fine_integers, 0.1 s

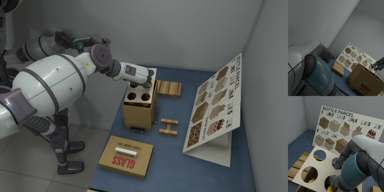R 617 -328 210, 18 37 -91, 92 -40 2, 6, tips 22 39 153, 24 76 154, 9 55 79. L 407 46 144, 29 -91 -28, -94 -23 -24, 119, tips 21 13 152, 30 -130 154, 6 -130 154. Camera 528 -943 776, 11 69 -72, 98 -20 -3
61685,-32830,20959,-24027,-15801,-5283,611,2156,3905,15257,2372,7617,15441,873,5495,7938,40689,4566,14449,15567,-14641,13981,11900,2136,1349,15194,2995,-12956,15361,579,-13007,15449

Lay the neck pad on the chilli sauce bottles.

61519,-33151,19372,-24344,-15641,-5455,0,2228,4434,15145,2443,7091,15320,872,5501,7936,40678,4568,14441,15568,-14640,13980,11900,2134,1348,15195,2995,-12955,15362,579,-13005,15449
